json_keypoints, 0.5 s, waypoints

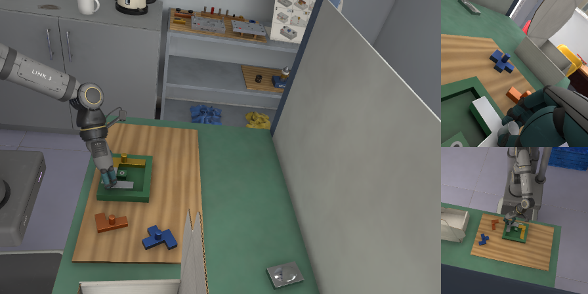R 391 -14 59, 11 3 -99, 22 -98 0, 10, tips 13 28 104, 21 49 105, 5 51 105. Camera 471 -629 739, 22 73 -65, 97 -14 18
{"arm": {"points": [377.4, -16.8, 178.7, 387.8, 0.8, 59.5, 394.2, -28.2, 59.5], "thumb": [13.0, 27.5, 103.7], "index": [20.7, 48.8, 105.0], "middle": [5.2, 50.9, 104.9]}}

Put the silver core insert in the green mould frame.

{"arm": {"points": [377.2, -14.3, 169.6, 388.8, -3.4, 50.3, 393.0, -23.0, 50.6], "thumb": [13.0, 31.1, 102.7], "index": [20.2, 47.3, 104.5], "middle": [5.2, 49.0, 104.4]}}
